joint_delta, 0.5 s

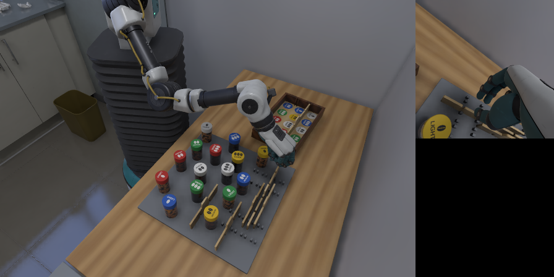R joints 33 36 78 21 -75 18, 561 -528 115, 0 -1 -100, 90 -44 1, 13, tips 15 33 125, 24 61 125, 6 61 125, -10 40 66, -22 39 60. Torso joints 343. Base. Camera 406 -1070 757, -8 69 -72, 99 11 0

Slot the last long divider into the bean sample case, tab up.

R487579433604564438501t500500499i500500500m500500500r500500500l500500500 B500500500
